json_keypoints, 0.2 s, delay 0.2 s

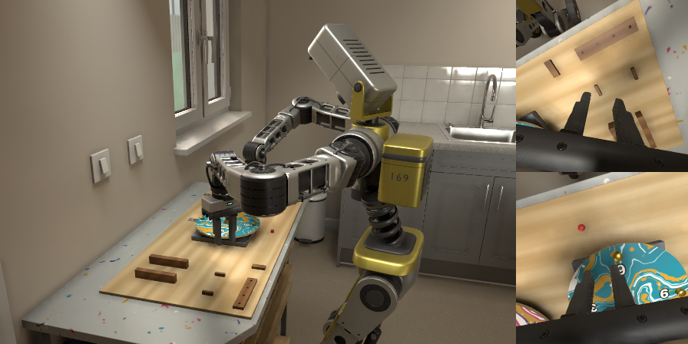R 404 13 91, 0 0 -100, -21 98 0, 24. L 324 319 142, 0 0 -100, 45 89 0, 33. Base. Camera -228 1180 651, 45 -84 -30, -88 -47 1
{"right": {"points": [403.6, 12.6, 210.5, 408.4, -8.4, 90.5, 399.0, 34.4, 90.6]}, "left": {"points": [324.5, 319.1, 261.7, 336.0, 342.5, 141.6, 312.5, 295.5, 141.7]}, "base": [0.0, 0.0, 0.000]}

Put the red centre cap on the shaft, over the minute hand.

{"right": {"points": [351.0, -19.5, 182.7, 355.1, -40.7, 62.6, 345.0, 2.0, 62.8]}, "left": {"points": [324.5, 319.1, 261.8, 336.1, 342.5, 141.8, 312.6, 295.5, 141.8]}, "base": [0.0, -0.1, 0.000]}
